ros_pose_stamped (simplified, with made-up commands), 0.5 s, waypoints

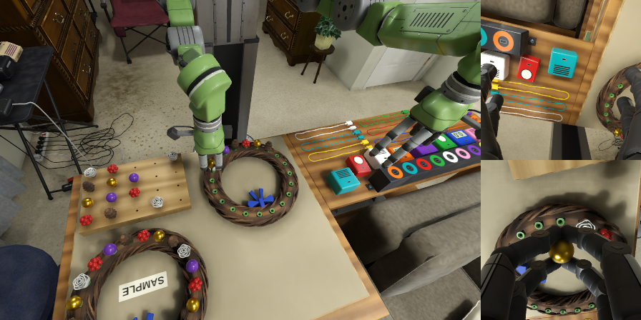R 494 -204 141, 0 0 -100, -99 16 0, 0, tips 19 -6 147, 18 7 147, -18 7 146, -18 -7 146. L 644 228 257, 0 0 -100, 19 -98 0, 126, tips 18 74 147, 18 -74 147, -18 -74 147, -18 74 147. Base. Camera 833 -257 627, -54 22 -81, 30 95 6
right_pose: {position: {x: 0.4939, y: -0.2043, z: 0.1406}, orientation: {x: 0.650, y: -0.760, z: 0.001, w: 0.002}}
right_gripper: {position: 0.0000}
right_thumb: {thumb_x: 0.0185, thumb_y: -0.0058, thumb_z: 0.1466}
right_index: {index_x: 0.0184, index_y: 0.0069, index_z: 0.1468}
right_middle: {middle_x: -0.0184, middle_y: 0.0066, middle_z: 0.1464}
right_ring: {ring_x: -0.0184, ring_y: -0.0066, ring_z: 0.1462}
left_pose: {position: {x: 0.6437, y: 0.2275, z: 0.2568}, orientation: {x: -0.995, y: -0.096, z: 0.000, w: 0.002}}
left_gripper: {position: 0.1261}
left_thumb: {thumb_x: 0.0184, thumb_y: 0.0740, thumb_z: 0.1466}
left_index: {index_x: 0.0184, index_y: -0.0741, index_z: 0.1465}
left_middle: {middle_x: -0.0184, middle_y: -0.0741, middle_z: 0.1465}
left_ring: {ring_x: -0.0184, ring_y: 0.0741, ring_z: 0.1465}
base: {forward: 0.0000, left: 0.0000, turn_left: 0.000}

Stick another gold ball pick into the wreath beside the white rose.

right_pose: {position: {x: 0.4939, y: -0.2053, z: 0.1103}, orientation: {x: 0.644, y: -0.765, z: 0.001, w: -0.002}}
right_thumb: {thumb_x: 0.0184, thumb_y: -0.0016, thumb_z: 0.1449}
right_index: {index_x: 0.0184, index_y: 0.0002, index_z: 0.1442}
right_middle: {middle_x: -0.0184, middle_y: 0.0026, middle_z: 0.1453}
right_ring: {ring_x: -0.0184, ring_y: -0.0026, ring_z: 0.1452}
left_pose: {position: {x: 0.6431, y: 0.2275, z: 0.2570}, orientation: {x: -0.995, y: -0.096, z: 0.000, w: 0.002}}
base: {forward: -0.0006, left: -0.0007, turn_left: 0.000}
